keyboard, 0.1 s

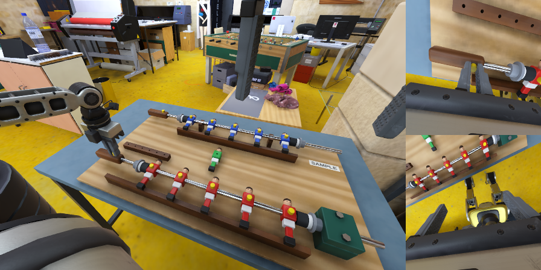R 96 67 134, 0 100 0, 84 0 -54, 110. L -311 388 388, 0 100 0, 94 0 -35, 11. Base. Head 33 39. Camera 485, 0 63 78, 100 0 0

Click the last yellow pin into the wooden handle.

L> f4 x11
